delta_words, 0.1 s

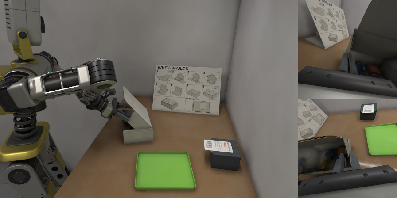R -111 497 892, 78 61 14, 19 -1 -98, 20. L -114 535 1099, 97 17 17, 18 -2 -98, 2. Base. Camera 641, 0 41 91, 100 1 0

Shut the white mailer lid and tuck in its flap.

R left 9 up 32 near 19 tipnear 8 ccw 13 tipleft 6 L down 1 tipaway 0 close 2 B500500500
